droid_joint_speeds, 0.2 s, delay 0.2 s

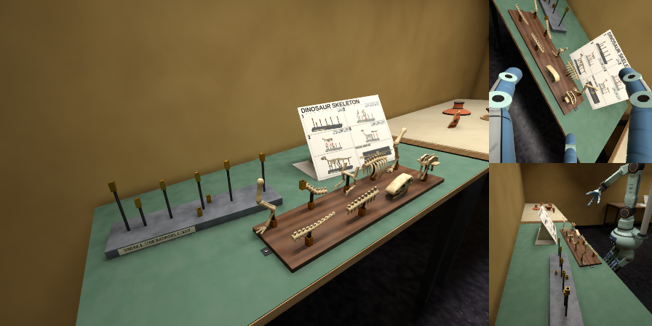R joints 59 -7 127 62 79 -43, 325 -140 331, 64 50 -59, 69 -71 13, 142, tips 0 -82 147, 71 41 147, -71 41 147. Torso joints 284. Base. Camera 69 647 408, 87 -29 -39, -35 -93 -9

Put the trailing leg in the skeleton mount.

[0.00, 0.00, 0.00, 0.00, 0.00, 0.00, 0.00, 0.000, 0.000, 0.000, 0.000, 0.000, 0.000, 0.000, 0.000, 0.000, 0.000, 0.190, 0.163, 0.13]
